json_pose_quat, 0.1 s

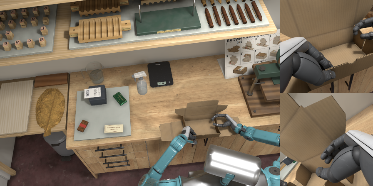R 497 -112 80, 2 99 -11, 100 -2 4, 19, tips 15 30 124, 21 65 125, 6 64 125. L 425 24 62, -1 -57 -82, -100 2 0, 0, tips 15 -38 124, 21 -49 125, 5 -51 125. Base. Camera -240 290 1676, 54 2 -84, -8 -99 -8
{"right": {"position": [0.497, -0.112, 0.080], "rotation": [0.458, -0.523, -0.530, -0.485], "gripper": 0.019, "thumb": [0.015, 0.030, 0.124], "index": [0.021, 0.065, 0.125], "middle": [0.006, 0.064, 0.125]}, "left": {"position": [0.425, 0.024, 0.062], "rotation": [0.215, 0.667, -0.682, 0.210], "gripper": 0.000, "thumb": [0.015, -0.038, 0.124], "index": [0.021, -0.049, 0.125], "middle": [0.005, -0.051, 0.125]}, "base": [0.000, 0.000, 0.000]}

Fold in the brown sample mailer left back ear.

{"right": {"position": [0.498, -0.115, 0.079], "rotation": [0.501, -0.558, -0.491, -0.444], "gripper": 0.024, "thumb": [0.015, 0.027, 0.125], "index": [0.021, 0.067, 0.125], "middle": [0.004, 0.068, 0.126]}, "left": {"position": [0.427, 0.023, 0.060], "rotation": [0.215, 0.667, -0.682, 0.209], "thumb": [0.019, -0.066, 0.111], "index": [0.019, -0.031, 0.116], "middle": [0.005, -0.044, 0.120]}}
